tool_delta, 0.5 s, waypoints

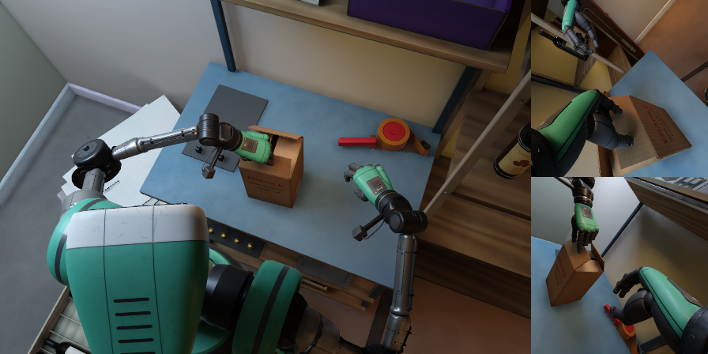R 143 1079 435, -17 93 34, -40 -37 84, 22, tips 15 28 125, 23 66 126, 7 66 126, -10 40 66, -22 39 59. L -104 1137 541, 7 97 24, -96 0 27, 32, tips 16 -14 127, 17 -78 129, 7 -44 71, -9 -41 63, -21 -39 57. Base. Camera 1448, -7 92 39, 100 8 0

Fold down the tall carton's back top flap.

R500501501501500500501t500500500m500500500r500500499l500500500 L492499544500499499515t498512499i498487498m500500495r499500495l500499495 B500500500
